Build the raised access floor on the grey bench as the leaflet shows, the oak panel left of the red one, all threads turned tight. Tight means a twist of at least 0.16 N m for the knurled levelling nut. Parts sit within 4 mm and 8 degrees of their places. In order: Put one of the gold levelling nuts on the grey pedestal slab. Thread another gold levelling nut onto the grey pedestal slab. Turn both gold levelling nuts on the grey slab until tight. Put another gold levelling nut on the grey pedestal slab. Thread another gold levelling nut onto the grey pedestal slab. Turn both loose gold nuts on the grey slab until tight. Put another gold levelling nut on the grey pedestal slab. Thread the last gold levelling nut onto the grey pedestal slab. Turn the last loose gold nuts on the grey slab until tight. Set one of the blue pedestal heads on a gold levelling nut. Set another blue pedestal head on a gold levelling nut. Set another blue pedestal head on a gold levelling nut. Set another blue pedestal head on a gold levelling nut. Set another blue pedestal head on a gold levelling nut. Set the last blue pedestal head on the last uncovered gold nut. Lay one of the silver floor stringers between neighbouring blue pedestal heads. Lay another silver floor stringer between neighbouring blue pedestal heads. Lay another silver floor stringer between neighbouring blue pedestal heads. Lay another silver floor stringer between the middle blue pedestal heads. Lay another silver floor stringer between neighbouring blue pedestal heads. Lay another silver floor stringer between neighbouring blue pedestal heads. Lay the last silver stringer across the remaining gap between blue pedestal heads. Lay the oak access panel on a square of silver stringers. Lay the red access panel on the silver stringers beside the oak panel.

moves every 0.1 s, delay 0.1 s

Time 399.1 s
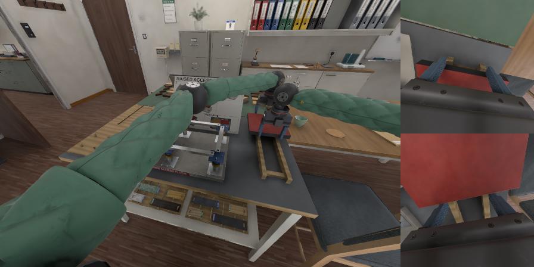C536 R588603384500600498597500477090e672547290 L600602437500600502597500477090e491545368

R495446494 L493447478
R492452485 L490454469
R488462475 L487466459
R485476467e505492490 L483478451e473492508
R479486463e504495492 L477488447e466495509
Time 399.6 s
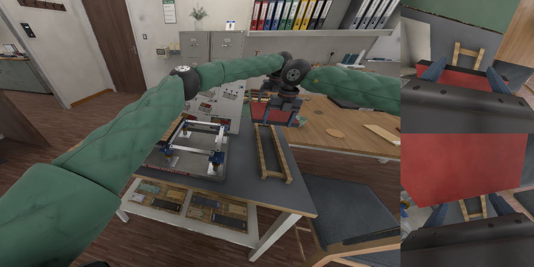C536 R584581375500600498597500477090e673539288 L596580429500600503597500477090e482532370

R473492464e501498497 L471493448e464499510
R465495470e496499507 L464497454e461503509
R460496477e490498516 L459498461e459504508
R454496483e484497525 L453498467e457506507
R451496488e479496531 L450497472e455505505
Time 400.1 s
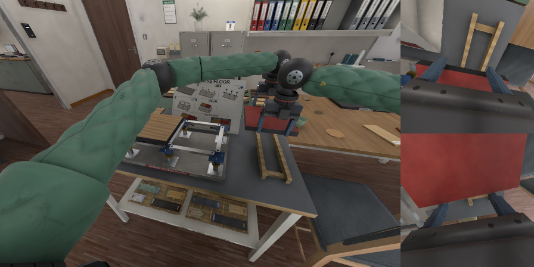C536 R569578355500600499597500477090e673535288 L581578409500600503597500477090e457528376

R450496494e474496534 L449497478e455506504
R450496497e471495537 L449497481e455504500
R449496499e467495538 L447498482e454506499
R449496500e465495538 L447498483e455506497
R449496500e463495537 L447498484e454506496
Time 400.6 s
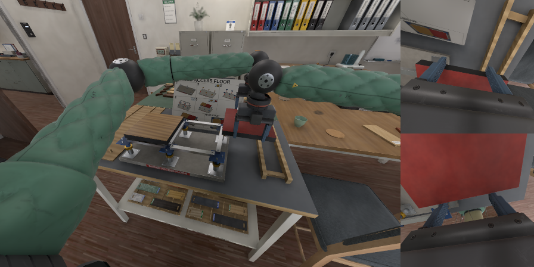C536 R543578348500600498597500476090e660531306 L555578402501600503597500477090e430528376

R450496501e462495535 L448497484e456506494
R449496500e458495535 L447497484e454507492
R448497501e456496534 L446498484e454508490
R448497501e455496532 L446498484e454507488
R450497501e455497529 L448499484e457507487
